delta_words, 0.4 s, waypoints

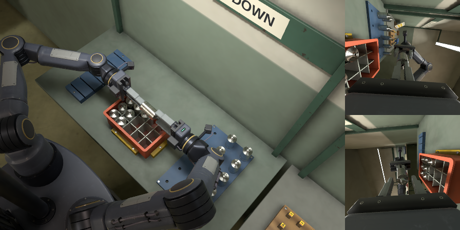R -18 942 515, -72 3 69, 2 100 -2, 50. L -84 940 574, 72 5 -69, 4 -100 -3, 8. Base. Camera 1138, 2 87 49, 100 -3 0

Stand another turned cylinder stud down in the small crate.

R right 47 down 18 near 17 tipnear 11 tipright 12 L left 3 down 6 near 2 tipaway 12 tipleft 12 close 8 B500500500
